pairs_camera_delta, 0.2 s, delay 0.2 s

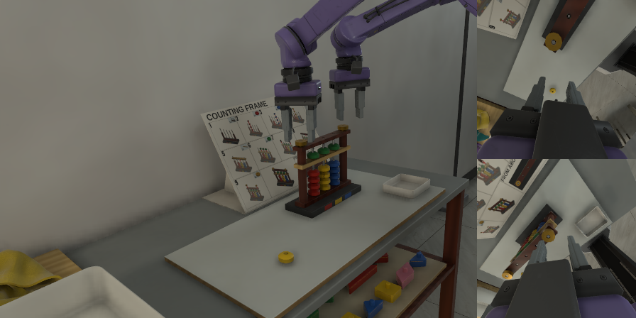R 304 -122 1107, 9 95 29, 99 -13 11, 44. L 140 -53 926, 8 95 29, 91 4 -41, 44. Base. Camera 466, -8 -95 -29

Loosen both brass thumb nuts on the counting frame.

R: position x=-16 y=+3 z=+8 rotation rx=+0.4 ry=+2.7 rz=+1.2 | L: position x=+8 y=-12 z=+44 rotation rx=+3.8 ry=+41.6 rz=+12.9 | base forward=+0 left=+0 turn_left=+0.0
